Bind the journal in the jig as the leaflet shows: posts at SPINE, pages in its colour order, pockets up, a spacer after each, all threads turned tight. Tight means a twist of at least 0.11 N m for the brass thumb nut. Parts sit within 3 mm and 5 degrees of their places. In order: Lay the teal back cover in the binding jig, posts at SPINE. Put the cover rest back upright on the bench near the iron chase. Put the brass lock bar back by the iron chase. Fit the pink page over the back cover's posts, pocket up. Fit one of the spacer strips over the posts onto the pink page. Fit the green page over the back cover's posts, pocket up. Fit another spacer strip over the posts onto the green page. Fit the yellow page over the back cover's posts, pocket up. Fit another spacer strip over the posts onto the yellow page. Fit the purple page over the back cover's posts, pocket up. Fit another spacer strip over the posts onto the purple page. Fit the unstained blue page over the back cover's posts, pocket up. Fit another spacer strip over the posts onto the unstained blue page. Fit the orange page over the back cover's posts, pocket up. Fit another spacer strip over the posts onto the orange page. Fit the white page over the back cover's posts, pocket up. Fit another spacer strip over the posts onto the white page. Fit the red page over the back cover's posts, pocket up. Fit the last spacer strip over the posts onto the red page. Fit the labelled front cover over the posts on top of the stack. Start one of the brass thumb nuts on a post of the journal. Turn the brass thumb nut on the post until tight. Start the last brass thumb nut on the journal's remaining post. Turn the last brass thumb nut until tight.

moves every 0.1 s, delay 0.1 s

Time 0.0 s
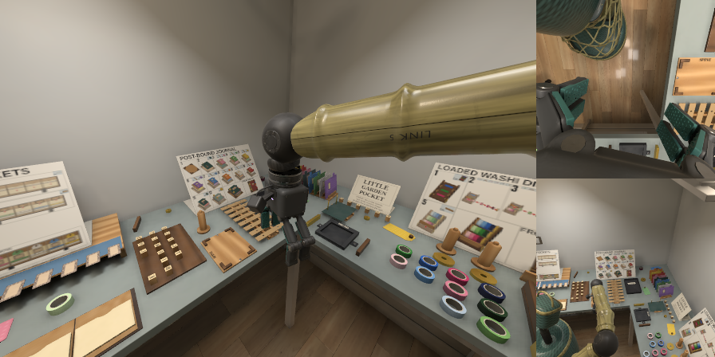C522 R507572331499600500458500591112e593494248 E565523

hold
R500498500
R500493500e500493500
R500487500e500486500
R499481500e500481500
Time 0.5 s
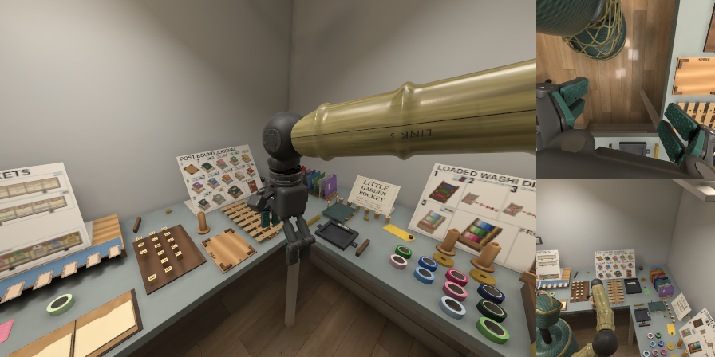C522 R507571331499600500458500591112e593494248 E565523

R499476500e500479499
R500474500e500478499
R500477500e500479500
R500480500e500480500
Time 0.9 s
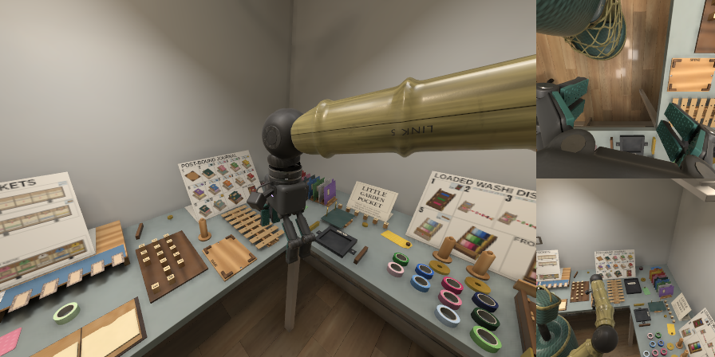C522 R507570331499600500458500591112e593494248 E565523

R500480500e500480500
R500479500e500480500
R500481500e500480500
R500482500e500480500
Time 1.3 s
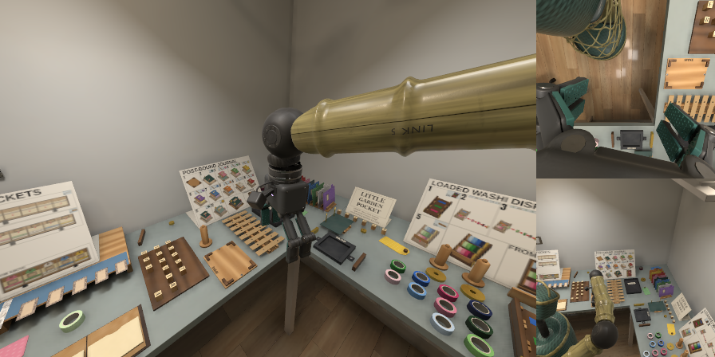C522 R507570331499600500458500591112e592494248 E565523

R500480500e500480500
R500479500e500480500
R500481500e500480500
R500480500e500480500
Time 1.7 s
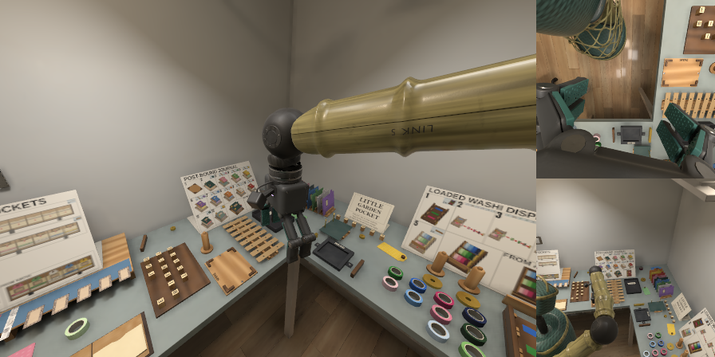C522 R507570331499600500458500591112e592493248 E565523

R499480500e500480501
R499484500e500480501
R500491500e500486502
hold
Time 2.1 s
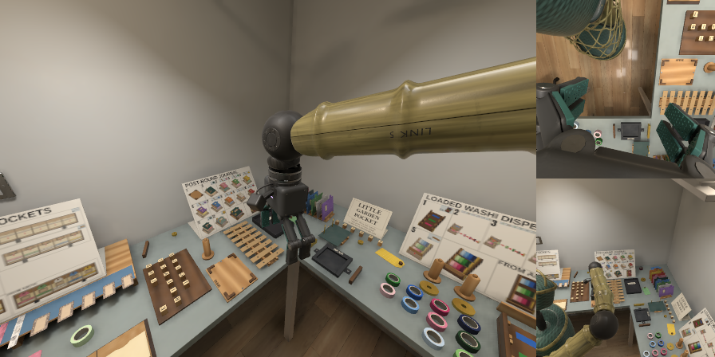C522 R507572331499600500458500591112e593494248 E565523

hold
hold
hold
hold
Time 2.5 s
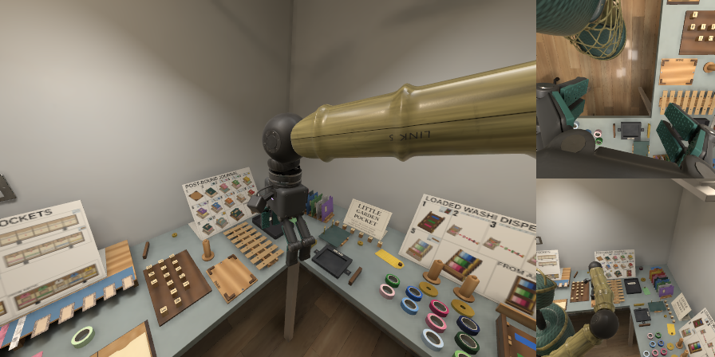C522 R507572331499600500458500591112e593494249 E565523

B502500503
B509500515
B519501532
R501501502 B528501548
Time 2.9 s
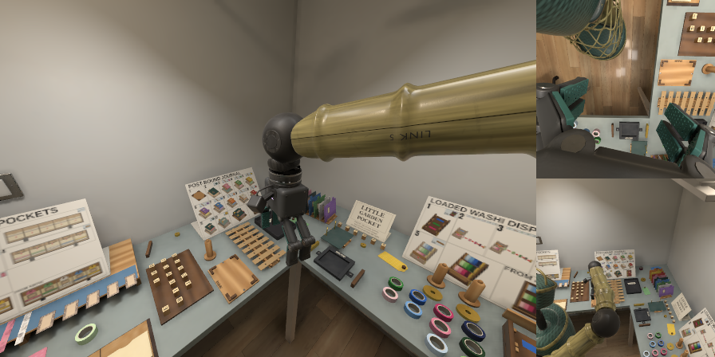C522 R507571331499600500458500591112e593494249 E565523

B534502556
B535502559
B533502555
B526501544
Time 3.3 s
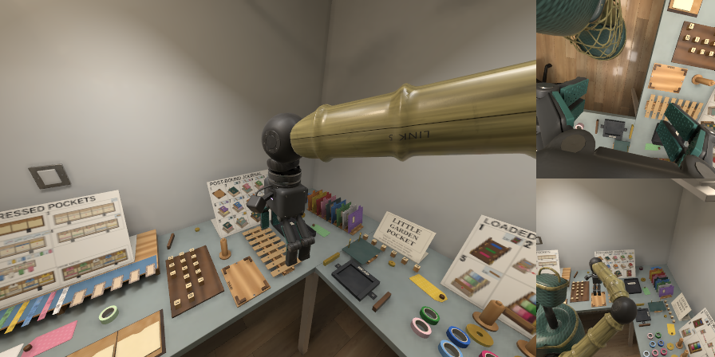C522 R507572331499600500458500591112e592494248 E565523

B517501527
B507500512
B503500509
R500499499 B505500517
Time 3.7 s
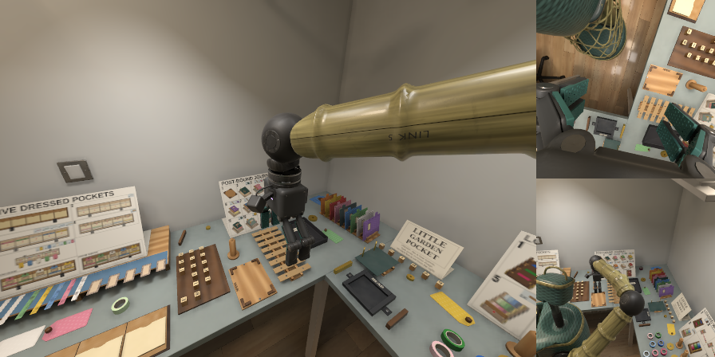C522 R507571331499600500458500591112e593494249 E565523

R501500501 B508500528
B510501538
R498500500 B512501548
B514501555
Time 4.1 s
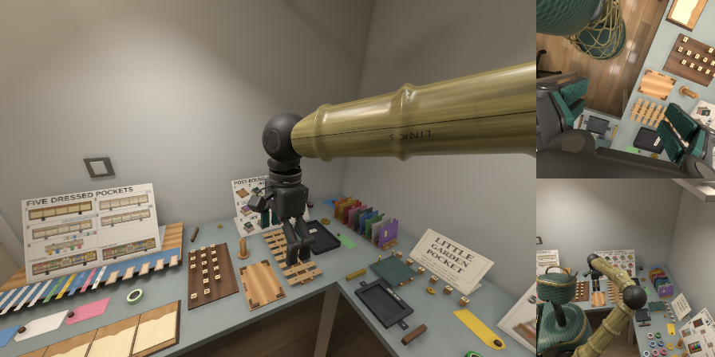C522 R507571331499600500458500591112e593494249 E565523

B516501562
B518501569
B519502574
B520502578
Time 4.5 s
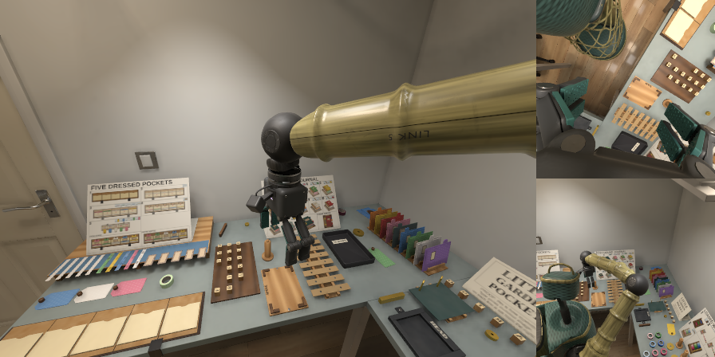C522 R506571331499600500458500591112e592494249 E565523

B521502578
B521502579
B521502578
B521502576
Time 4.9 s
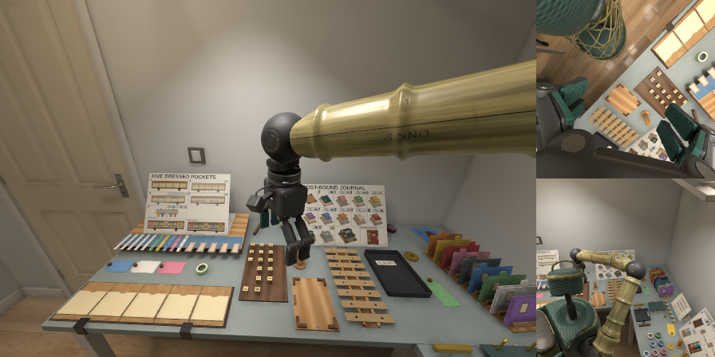C522 R506571331499600500458500591112e592494249 E565523

R499500500 B519502572
B518502567
B516502561
B514501555
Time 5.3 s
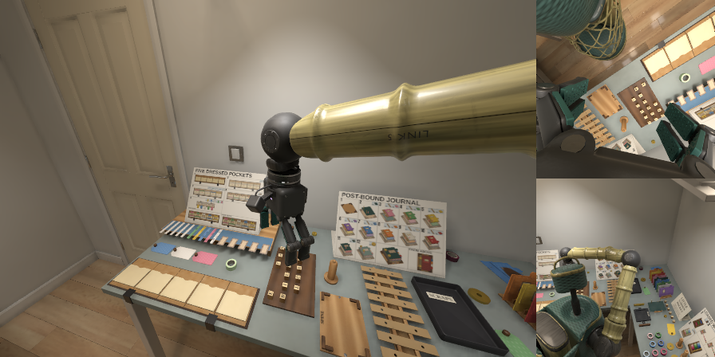C522 R506572331499600500458500591112e592494249 E565523

B512501546
B510501537
B507501528
R501500500 B504501518
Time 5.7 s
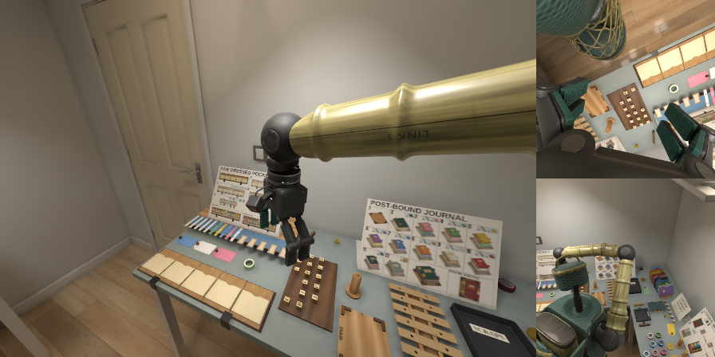C522 R506572331499600499458500591112e592494248 E565523

R501500499
hold
hold
hold
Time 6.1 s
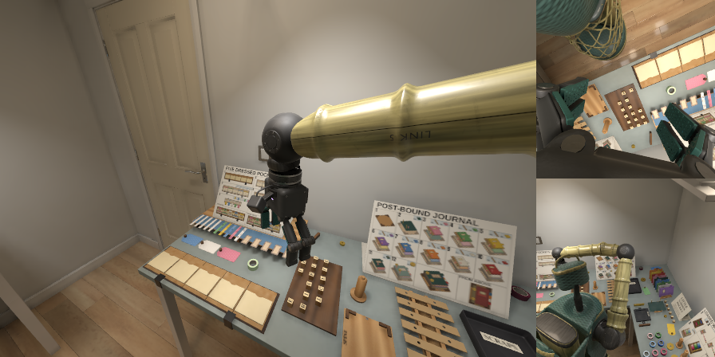C522 R507572331499600500458500591112e593494249 E565523

B500500500
hold
R501500501501500500500
R503500503502500500500
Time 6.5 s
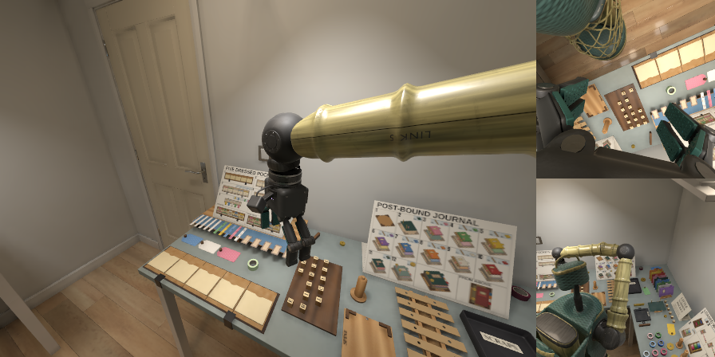C522 R507572331499600500458500591112e593494248 E565523

R505500505503500500500
R507500507505500499500
R509500509507499499500
R510499512508499499500
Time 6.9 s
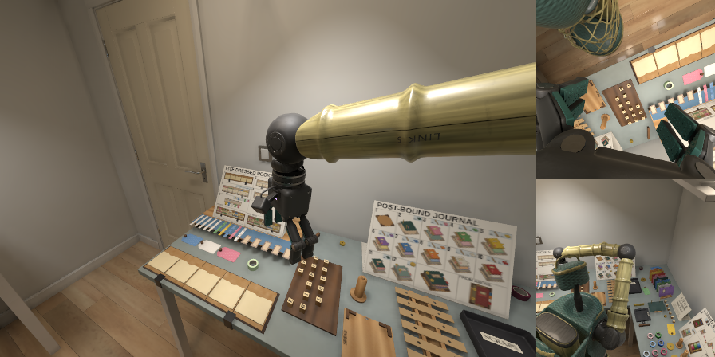C522 R510572334500600507457494590112e594494246 E565523

R513498514509499499500
R515497515510499499500
R516497516512498499500
R517495517513498499500
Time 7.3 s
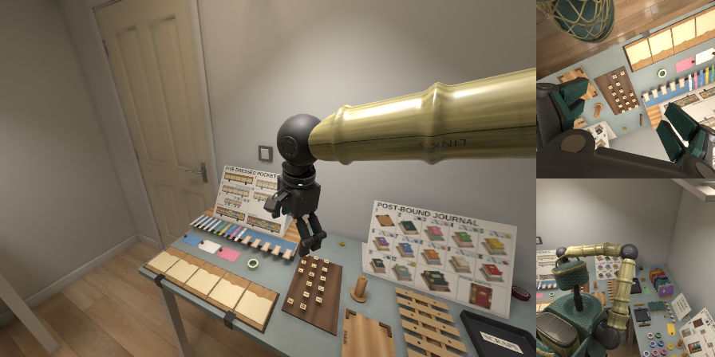C522 R516571341501598522455481587112e598493243 E565523

R518494518514497499500
R519492519515496498500
R521490519516496497500
R521488518517495497500
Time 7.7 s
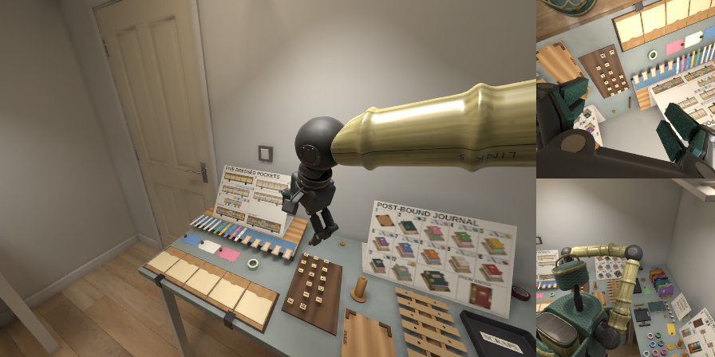C522 R524568349502591542450464579112e602493236 E565523

R521486518518494497500
R521485517518493497500
R520483515518492497500
R518481513518491496500
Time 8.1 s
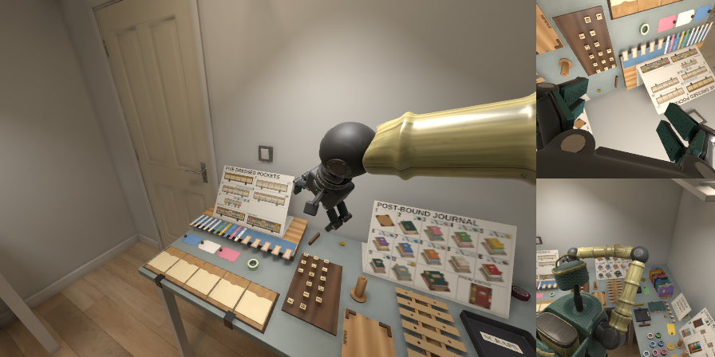C522 R533561356500577564441448562112e609494228 E565523

R517480509518489495500
R516480506519488495500e517504475
R513480502518487495500e515503474
R510480498518486494500e515504474
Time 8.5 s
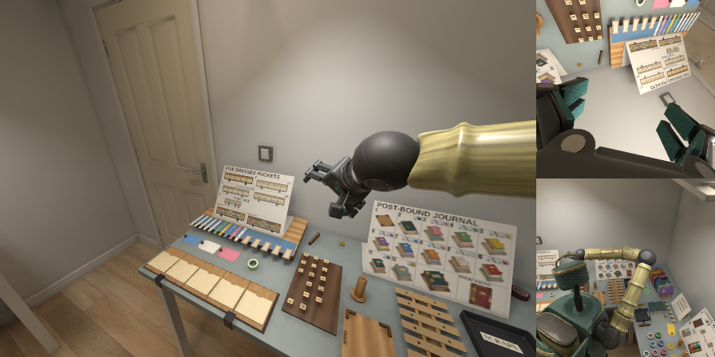C522 R540553359492557582428440535112e616496218 E565523

R508482495517485493500e516506473
R507484491516485492500e516507473
R507485487516484491500e516509471
R506487483515483490500e516509470
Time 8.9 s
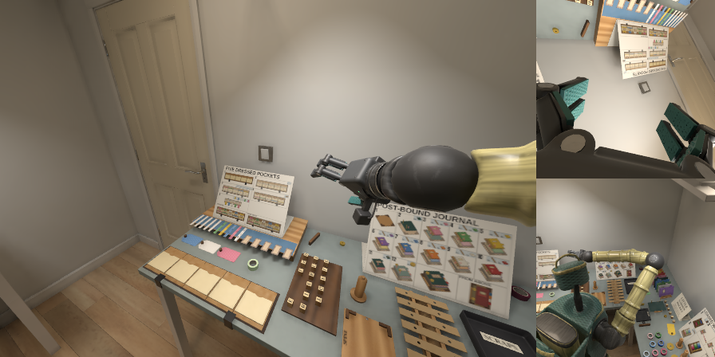C522 R543545356477537590417445502112e622498206 E565523

R508489480514483490500e516510470
R511492479513483489500e515511469
R515495478512483487500e514512469
R520498477511484486500e513511468
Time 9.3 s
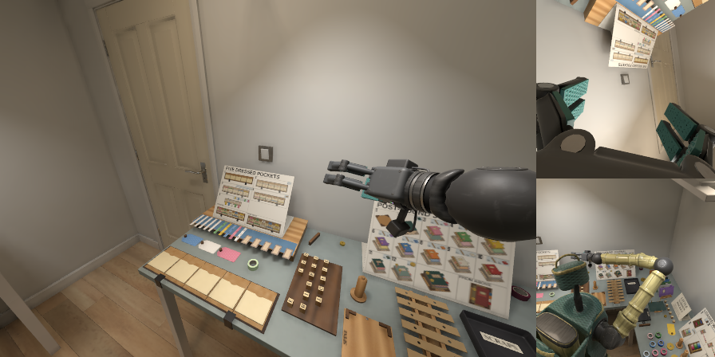C522 R548542347460525588412463471112e629503193 E565523

R525501476510485485500e512511467
R530506476508486484500e511513466
R535510475507487483500e509513466
R538516473504488482500e508512466
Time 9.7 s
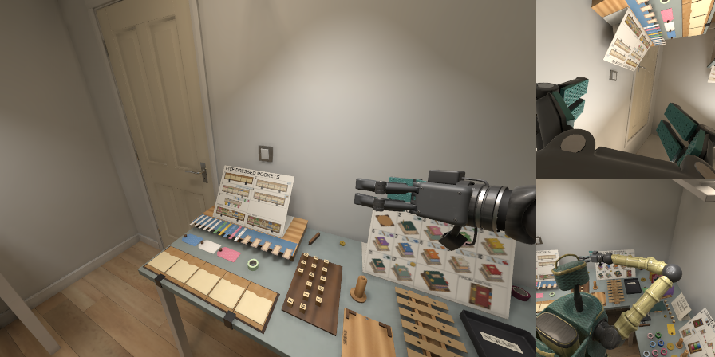C522 R560544336448525581415490448112e634508178 E565523

R541521472502489482500e507512467
R544526470501490481500e505512467
R546530468499490481500e504513468
R548534466497491481500e503513468
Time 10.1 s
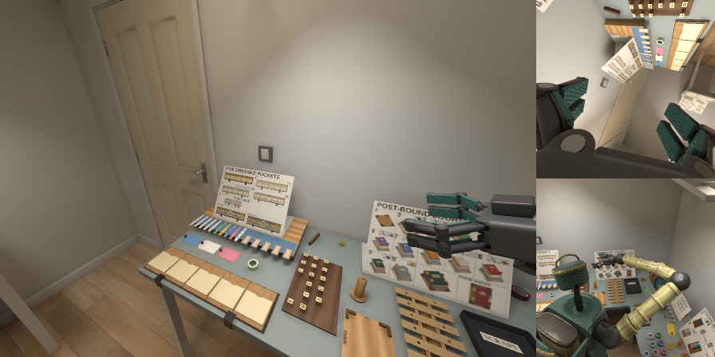C522 R579555322444538573425514435112e637515163 E565523

R549537464495492481500e502512469
R550540462493493481500e500512470
R552541460492494481500e499512471
R552540459491494482500e499511473
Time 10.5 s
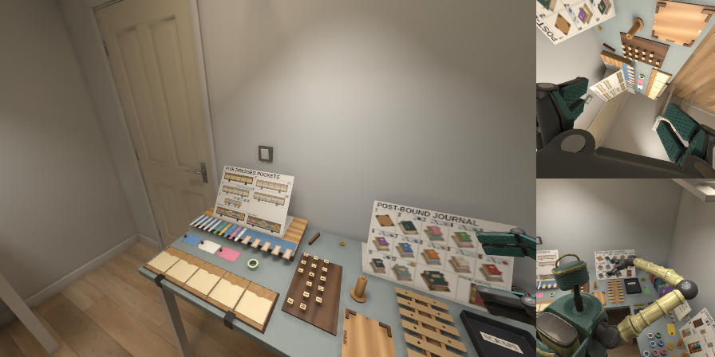C522 R600572305449558563439527426112e638522150 E565523

R552540457489495482500e498510474
R552540456488496483500e497510475
R551538455488497484500e497511476
R550536454487498485500e497511477
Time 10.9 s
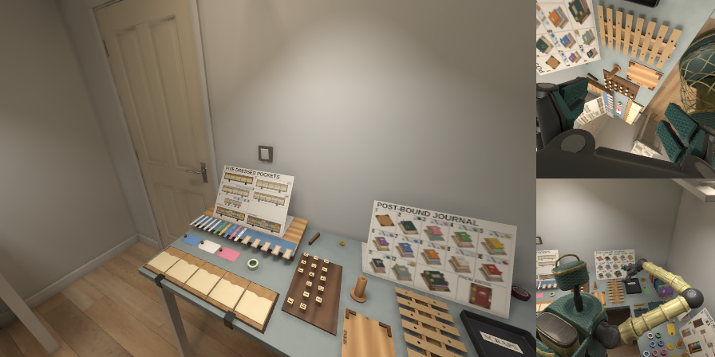C522 R622590286462578550451529418112e637528138 E565523

R548534453487499486500e496511479
R545531454487499487500e496510480
R542528455487499488500e496509482
R539526456487500489500e496508484
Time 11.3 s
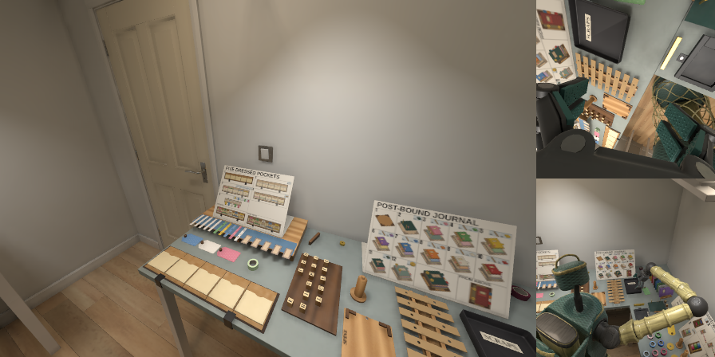C522 R642604265477591534458522412112e636534128 E565523

R535523457487501490500e496508485
R533520459488501491500e496507486
R529518462489501492500e496507486
R526516464489501493500e497507489
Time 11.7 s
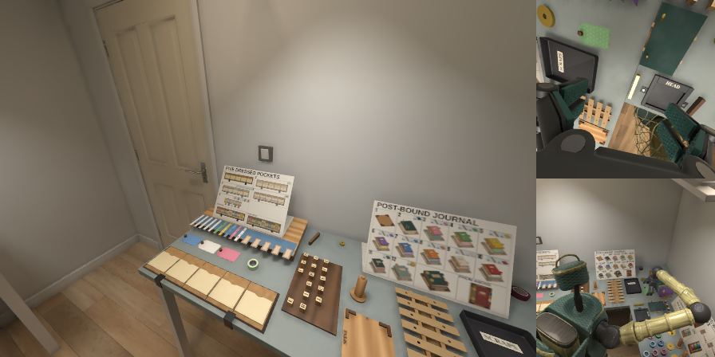C522 R657613247489598519459513410112e634539121 E565523

R522513468490501494500e497506490
R519510472492501495500e497505492
R516508476493501495500e497504492
R514507479493501496500e498504493
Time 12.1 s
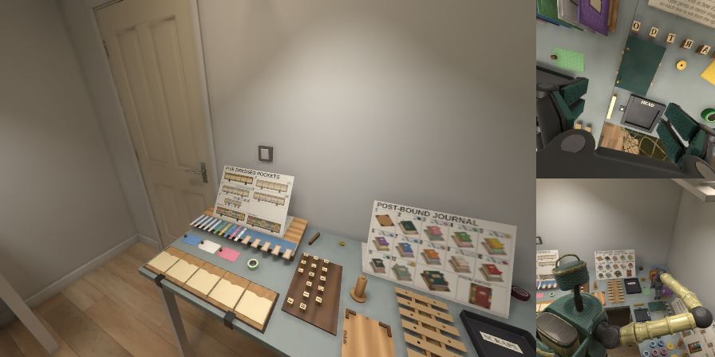C522 R665618234496600507459505409112e633542116 E565523

R510506484495500497500
R507504488496500498500
R505501493
R502500497498501499500
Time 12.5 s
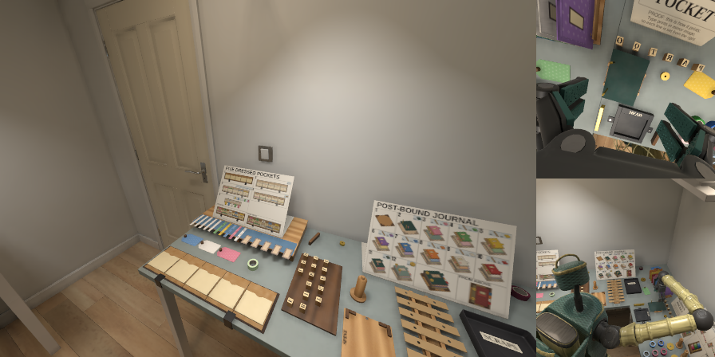C522 R669620228499600501459501409112e632542114 E565523

hold
hold
hold
hold
R500506500
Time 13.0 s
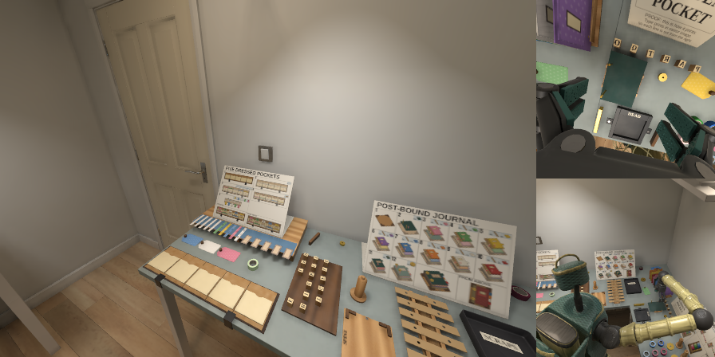C522 R669621227500600500458500409112e632542115 E565523

R500514501
R499525501501499500500e505512501
R499531501e506515501
R499528500e505512502
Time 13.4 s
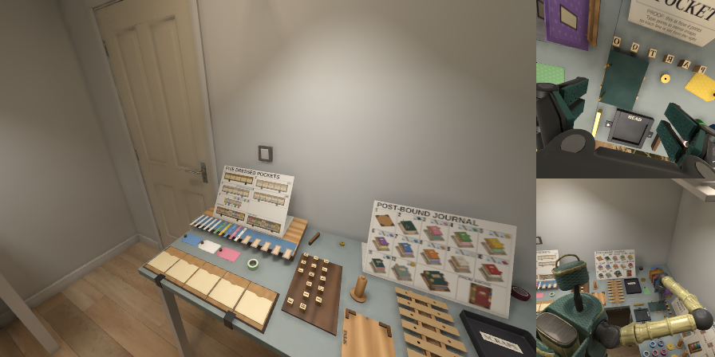C522 R669629228500600500459500409112e634546115 E565523

R499518501
R499508501
hold
hold
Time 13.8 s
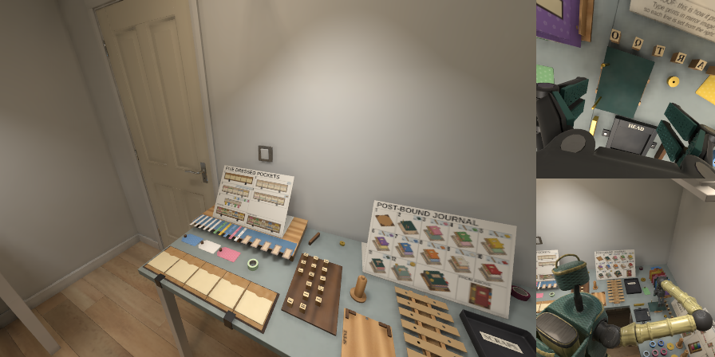C522 R669635228500600501459500409112e635548116 E565523

R501508502
R502516503
R503527505
R503534506e510512511
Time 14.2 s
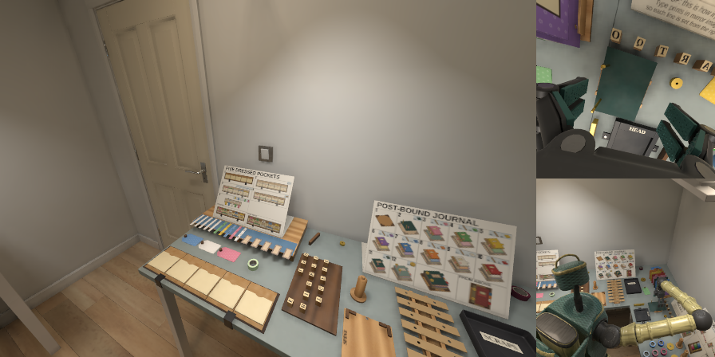C522 R670640228500600500459500409112e637549118 E565523

R502535504e509514509
R501531502e507512507
R500522501e505508506
R499514501500500500500e503506503
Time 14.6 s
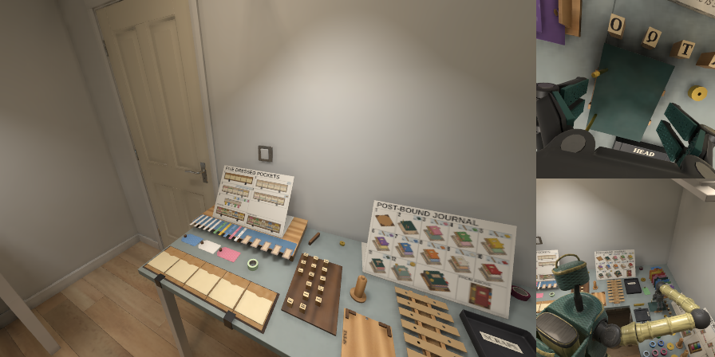C522 R671654230500600500459500409112e640554122 E565523

R499506500
R500501500
hold
hold
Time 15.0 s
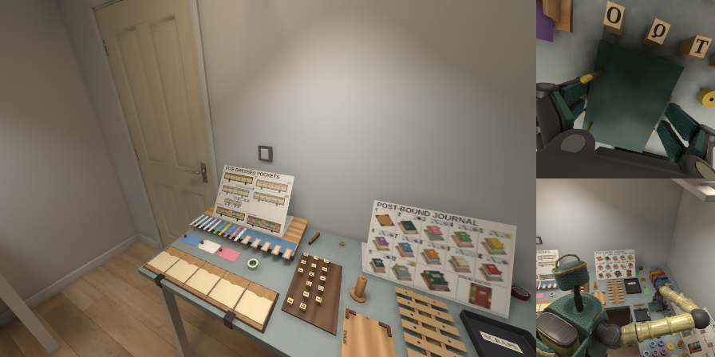C522 R671657230500600500459500409112e640555122 E565523

hold
hold
R499500500500500500485
hold
R500500501
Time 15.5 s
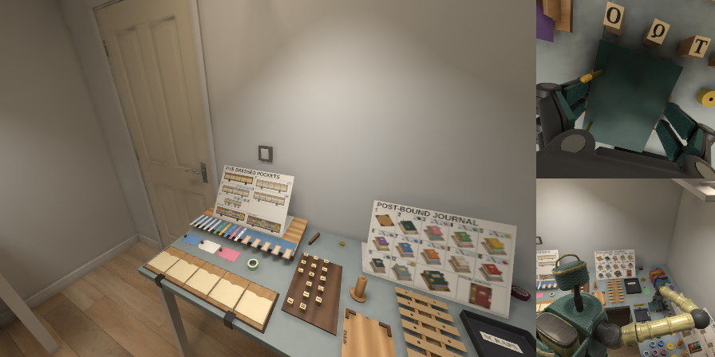C522 R671656230500600500459500409104e640554122 E565523

hold
hold
R500502501500500500491
hold
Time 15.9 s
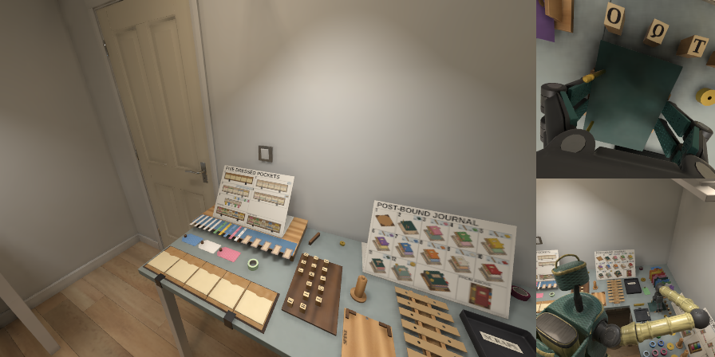C522 R671656230500600500459500409104e640554122 E565523

hold
R500493500
R499483501500499500500
R491470506500494500500
R480463512500489500500e496487499
